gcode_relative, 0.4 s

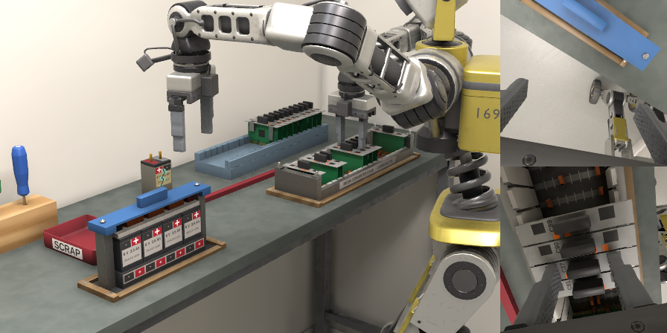R 280 -259 84, -1 -4 -100, -95 32 0, 50. L 419 381 265, 0 0 -100, 0 -100 0, 110. Base. Camera -183 1695 687, 33 -89 -32, -94 -35 -1

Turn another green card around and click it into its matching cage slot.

T1 G91 G1 X6.6 Y-2.5 Z37.9 A0.0 B0.0 C-4.0 S49.8
